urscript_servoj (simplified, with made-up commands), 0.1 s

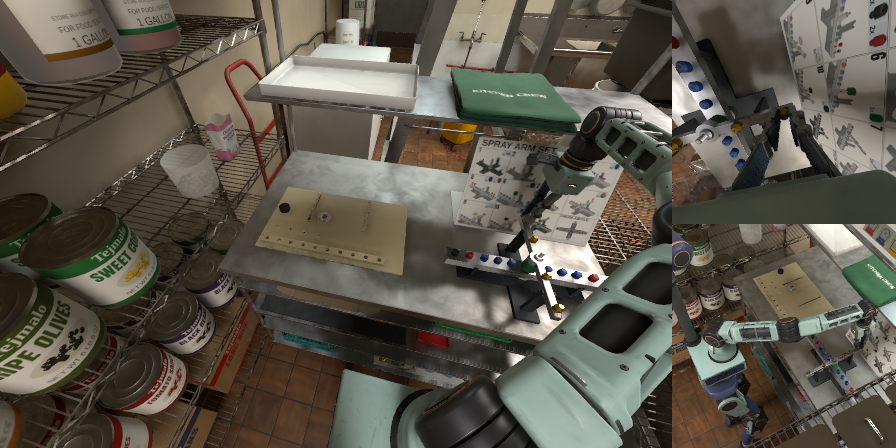R joints 49 67 62 53 -55 81 -92, 632 -286 145, 4 0 -100, 100 -2 4, 17. Torso joints 422. Base. Camera -4 154 677, 65 16 -75, 24 -97 0
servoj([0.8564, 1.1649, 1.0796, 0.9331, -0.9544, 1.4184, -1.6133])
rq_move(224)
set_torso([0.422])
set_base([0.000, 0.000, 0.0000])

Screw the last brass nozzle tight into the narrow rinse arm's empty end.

servoj([0.8475, 1.1488, 1.0371, 0.9355, -0.9147, 1.3985, -1.1643])
rq_move(255)
set_torso([0.423])
set_base([0.000, 0.000, -0.0001])
